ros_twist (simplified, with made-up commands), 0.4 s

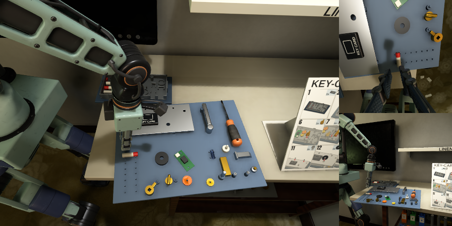R 347 28 89, -15 -6 -99, 40 -91 -1, 23. Base. Camera 506 -229 613, -7 59 -81, 99 16 3

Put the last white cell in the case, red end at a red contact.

twist: {linear: {x: 0.014, y: -0.025, z: -0.033}, angular: {x: -0.01, y: 0.01, z: -0.28}}
gripper: {position: 0.023}
cmd_vel: {linear: {x: 0.000, y: 0.000}, angular: {z: 0.000}}
